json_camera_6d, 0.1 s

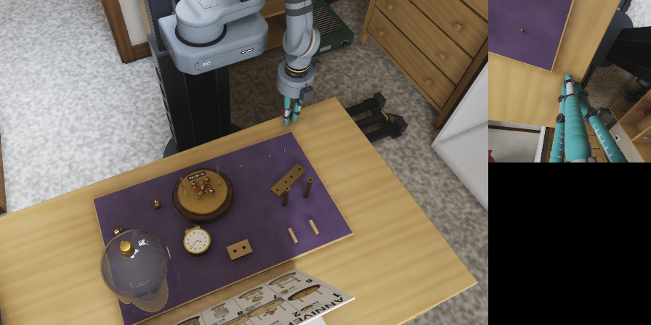R 137 -139 1235, -1 54 84, -100 -5 2, 16. Base. Camera 975, 0 -54 -84
{"arm": {"position": [0.137, -0.139, 1.235], "rotation": [-0.053, 0.841, -0.539, -0.999, -0.048, 0.023], "gripper": 0.016}, "base": [0.000, 0.000, 0.000]}

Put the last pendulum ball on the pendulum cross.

{"arm": {"position": [0.136, -0.139, 1.234], "rotation": [-0.053, 0.841, -0.539, -0.999, -0.048, 0.024], "gripper": 0.000}, "base": [0.000, 0.000, 0.000]}
